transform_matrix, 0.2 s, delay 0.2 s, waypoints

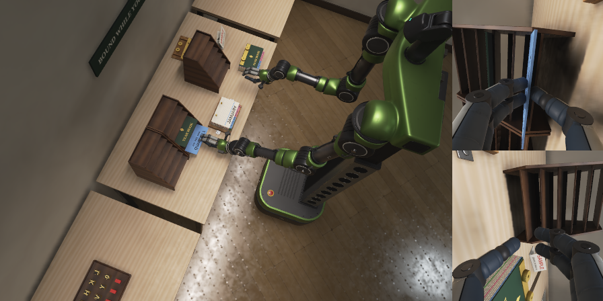R 554 -262 109, 90 -3 -43, 42 -1 91, 18, tips 0 -18 145, 12 17 147, -12 17 146. L 653 168 63, 99 -3 -13, -13 0 -99, 1, tips 0 10 146, 12 -8 147, -12 -8 147. Base. Camera 434 808 1723, 5 -35 -94, -94 -32 7
right matrix: 0.031 0.425 0.905 0.554 1.000 -0.012 -0.029 -0.262 -0.002 0.905 -0.425 0.109; gripper: 0.018; thumb: 0.000 -0.018 0.145; index: 0.012 0.017 0.147; middle: -0.012 0.017 0.146
left matrix: -0.033 -0.132 0.991 0.653 -0.999 0.002 -0.033 0.168 0.002 -0.991 -0.132 0.063; gripper: 0.001; thumb: 0.000 0.010 0.146; index: 0.012 -0.008 0.147; middle: -0.012 -0.008 0.147
base: 0.000 0.000 0.000

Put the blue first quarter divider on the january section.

right matrix: 0.033 0.415 0.909 0.554 0.999 -0.014 -0.030 -0.263 0.000 0.910 -0.415 0.109; index: 0.012 0.018 0.147
left matrix: -0.032 -0.036 0.999 0.567 -0.999 -0.002 -0.032 0.171 0.003 -0.999 -0.036 0.070; gripper: 0.000; thumb: 0.000 -0.011 0.134; index: 0.012 0.006 0.140; middle: -0.012 0.010 0.139
